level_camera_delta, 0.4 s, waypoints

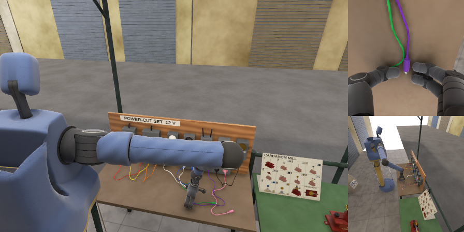R 95 1193 1021, -13 99 4, -31 -1 -95, 25, tips 0 -25 158, 15 23 160, -15 23 160. Base. Camera 1197, -1 46 89, 100 1 0

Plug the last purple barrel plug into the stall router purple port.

R529500490501501500501t500500500i500500501m500500500 B500500500
